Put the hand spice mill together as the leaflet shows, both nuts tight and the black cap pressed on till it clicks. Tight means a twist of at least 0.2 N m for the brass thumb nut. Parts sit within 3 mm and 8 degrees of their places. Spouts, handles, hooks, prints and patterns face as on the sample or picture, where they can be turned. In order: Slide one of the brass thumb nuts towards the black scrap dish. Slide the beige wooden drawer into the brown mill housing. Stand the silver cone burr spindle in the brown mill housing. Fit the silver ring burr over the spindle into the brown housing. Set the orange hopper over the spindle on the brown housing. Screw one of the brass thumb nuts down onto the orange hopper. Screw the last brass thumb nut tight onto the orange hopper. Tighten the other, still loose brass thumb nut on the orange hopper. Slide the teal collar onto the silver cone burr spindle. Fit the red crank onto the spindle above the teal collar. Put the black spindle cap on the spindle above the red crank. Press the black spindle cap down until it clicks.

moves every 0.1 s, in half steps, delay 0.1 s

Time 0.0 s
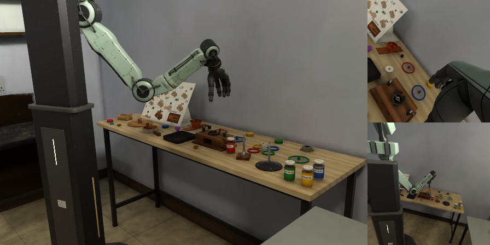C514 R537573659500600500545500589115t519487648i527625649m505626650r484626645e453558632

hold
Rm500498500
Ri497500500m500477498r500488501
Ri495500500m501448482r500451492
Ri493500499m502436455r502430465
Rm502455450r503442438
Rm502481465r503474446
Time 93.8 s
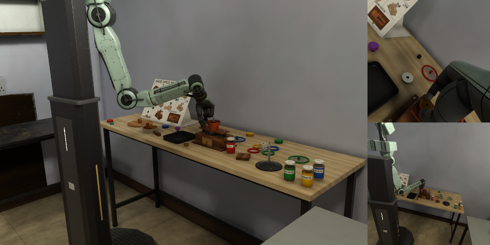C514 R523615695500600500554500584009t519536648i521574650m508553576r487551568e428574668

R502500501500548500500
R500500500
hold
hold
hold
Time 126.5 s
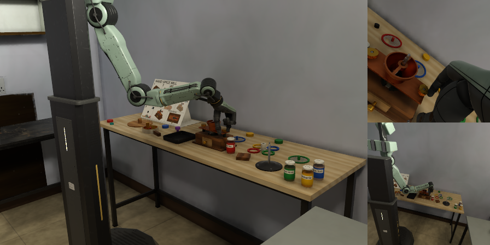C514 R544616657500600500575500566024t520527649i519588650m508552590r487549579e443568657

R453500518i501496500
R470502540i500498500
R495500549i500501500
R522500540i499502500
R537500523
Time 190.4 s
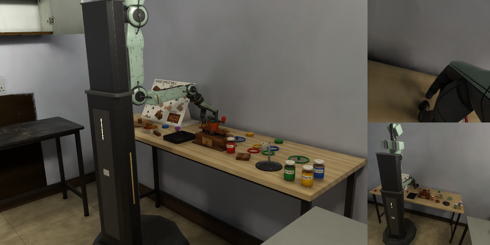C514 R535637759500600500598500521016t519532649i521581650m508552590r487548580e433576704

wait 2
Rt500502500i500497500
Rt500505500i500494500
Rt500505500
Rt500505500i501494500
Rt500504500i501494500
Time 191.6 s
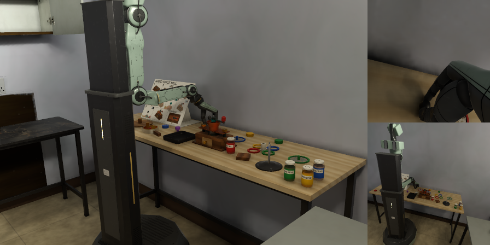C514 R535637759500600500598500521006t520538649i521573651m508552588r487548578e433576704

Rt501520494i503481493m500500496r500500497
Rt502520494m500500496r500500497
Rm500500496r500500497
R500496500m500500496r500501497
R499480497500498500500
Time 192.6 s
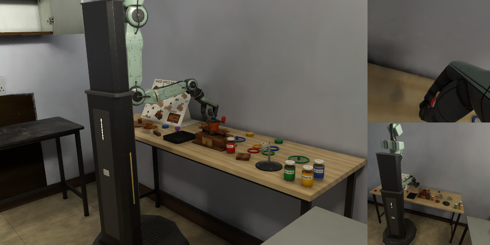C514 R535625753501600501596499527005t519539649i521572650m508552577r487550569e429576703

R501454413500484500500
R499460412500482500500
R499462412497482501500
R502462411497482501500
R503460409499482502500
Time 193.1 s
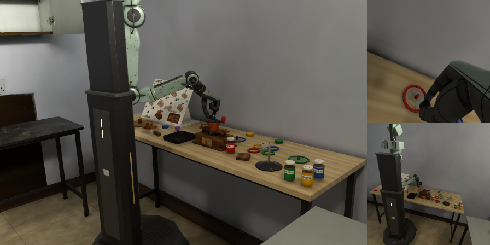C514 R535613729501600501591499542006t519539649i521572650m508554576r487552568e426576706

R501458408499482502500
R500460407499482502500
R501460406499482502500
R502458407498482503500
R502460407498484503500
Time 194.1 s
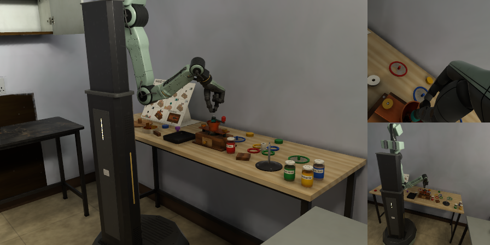C514 R535594682501600501574499567006t519539649i521572650m508554576r487552568e450575698

hold
hold
R502502501
R502504501
R500506500
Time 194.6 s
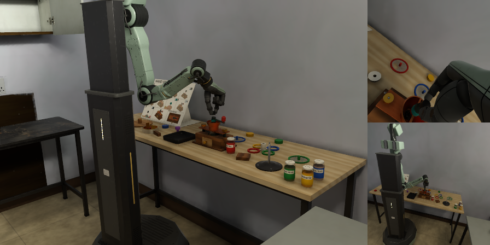C514 R535596680500600500574500567006t519539649i521572650m508554576r487552568e450575697

R500506500
R500506500
R499508502
R499510502
R500508500
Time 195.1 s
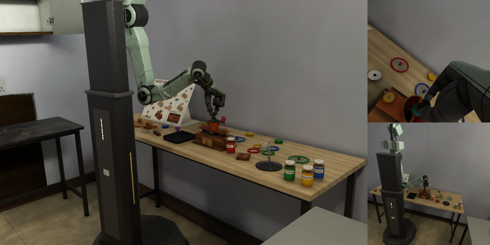C514 R535598680500600500574500567006t519539649i521572650m508554576r487552568e450575698

R500506500
R500506500
hold
hold
Rt502510497i502491497
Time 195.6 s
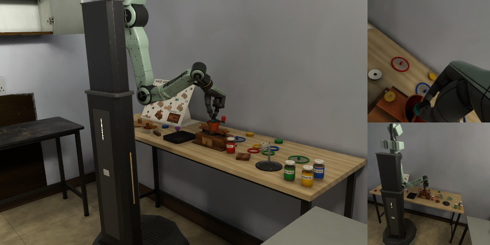C514 R535599680500600500574500567006t519539649i521572650m508554576r487552568e449575698

Rt500501500i500499500
Rt500499500i500501500
hold
Rt500499500
Ri500501500
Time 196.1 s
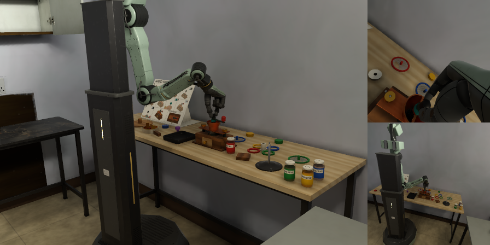C514 R535599680500600500574500567009t519537649i521574650m508554576r487552568e449575698

Rt500495500i499505500m500500501r500500501
Ri499506500m500500502r500498505
Rt500497500i499504500m500498508r500497508
Ri500501500m499498510r500497508
R500494500t500501500m499500506r500499506
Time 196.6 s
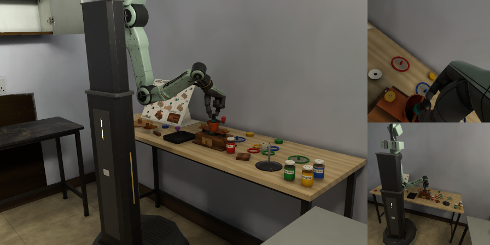C514 R535600680500600500574500567016t519532649i520580650m509554579r487550573e449575698

R500484500m500501504r500500504
R500480500m500500503
R500480500m500499504
R500484500m500500502
Rm500500502
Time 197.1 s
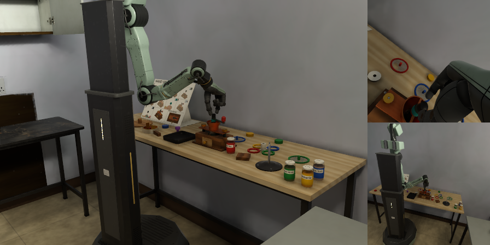C514 R535596680500600500574500567014t519533649i520580650m508552588r487549579e450575698

hold
hold
Rt500504500i500495500
Rt500506500i500494500
Ri500494500
Rt500505500i501494500
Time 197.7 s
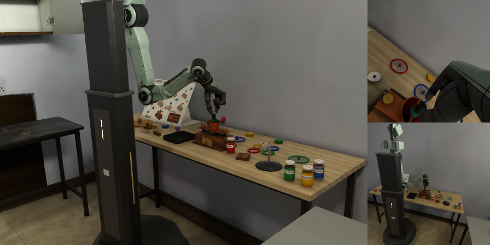C514 R535595680500600500574500567009t519536649i521576650m508552590r487549579e451575697

Rt500505500i501494500
Rt500505500i501494500
Rt500505500i501494500
Rt500505500i501494500
Rt500505500i501495500
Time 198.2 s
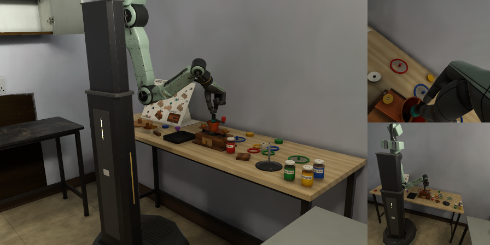C514 R535595680500600500574500567000t520544649i522567651m508552590r487549579e451575697

Rt500505499i500496499
R500502500t500505498i500494498m500500499
R500506500t501511496i502487496m500500497r500500497
R500510500t500504499i501494499m500500496r500500496
R500512500m500500496
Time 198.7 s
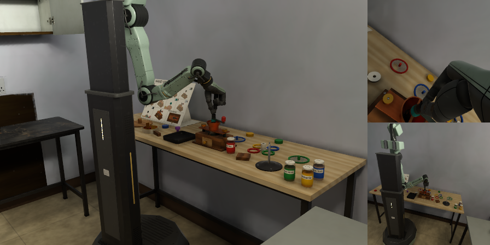C514 R535596680500600500574500567000t519548648i522562650m508552588r487549579e451575697

R500516500t501510497i501490497m500500496r500500497
R500522500t501515495i502486495m500500496r500500497
R498524499t502520493i503481492m500500496r500500497
Rt502514495i503486495m500500496r500501497
Rt500509497i500492497m500501498
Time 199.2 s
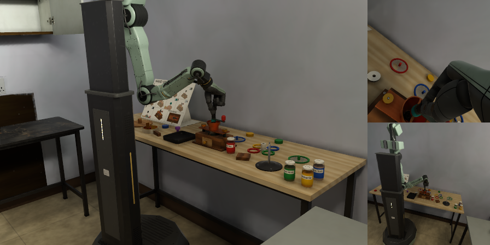C514 R535596680501600500574499567000t520548649i524561650m508552582r487549573e450575698

Rt499507498i497494498m500500501r500501500
hold
Ri500494498m500500503r500500502
R500516500t501506498i500496498r500499502
R500508500t501498499i498507501m500500504r500499504
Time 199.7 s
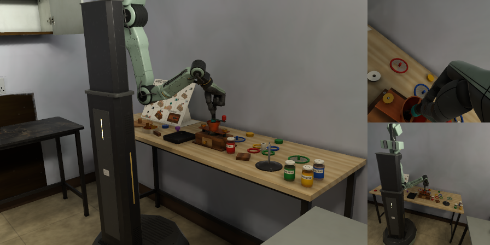C514 R535596680501600500574499567000t519547649i524560650m508553582r487550572e450575698

R501502498t501490500i499508499m500500506r500499506
R499496497t501488500i498513500m500500506r500499506
R498494499i497520499
R500494500i498515500
R500498500i499506500
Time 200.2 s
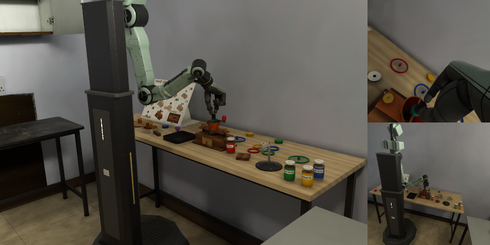C514 R535596680500600500574500567008t520536649i521573649m508553589r487548580e451575697

R500504500i500500501
R500510500
R500514500
R498516499i500499500
R497516501
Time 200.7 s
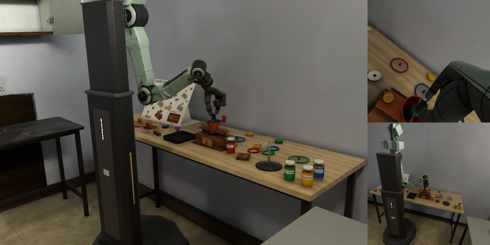C514 R535597680500600500574500567013t520534649i521579650m508553589r487548580e450575698

R499510502
hold
hold
Rt500501500i500498500
Rt500504500i501494500
Rt500504500
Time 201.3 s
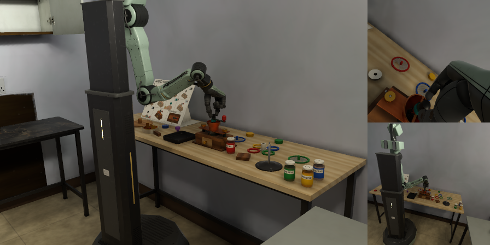C514 R535599680500600500574500567012t520534649i521578650m508553589r487548580e449575698

Rt500504500i501494500
Rt500501499i500497499
Rt500505499i500494498m500500498r500500498
Rt500510497i501490496m500500496r500500496
Rt501512497i502489497
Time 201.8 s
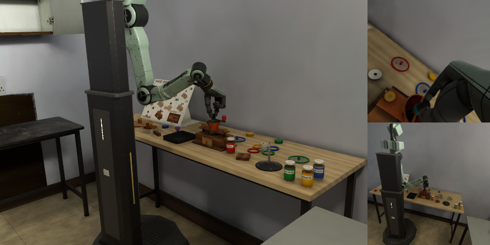C514 R535599680500600500574500567008t520536648i521573650m508553589r487548580e449575698

Rm500500496r500500496
Rm500500496r500500497
Rm500500496r500500497
Rm500500496r500501497
hold
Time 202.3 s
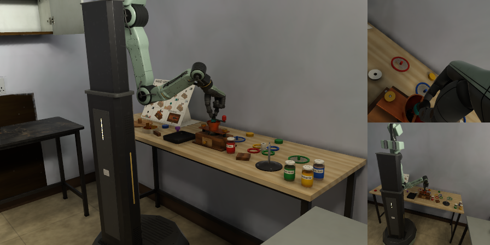C514 R535599680500600500574500567006t520538648i522572650m508553582r487548574e449575698

R500500500500502500500m500500496r500501497
R500498500500514500500
R500496500500526500500m500500497r500501497
R500494500500532500500
R500494500500530500500
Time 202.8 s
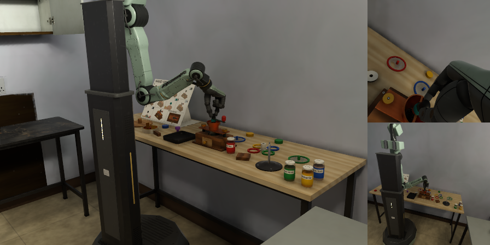C514 R535599680500600500581500559006t520537648i522572650m508553577r487550569e447576700

R500494500498518499500m500501499r500502499
hold
hold
R500498500500516500500
R500498500500530500500
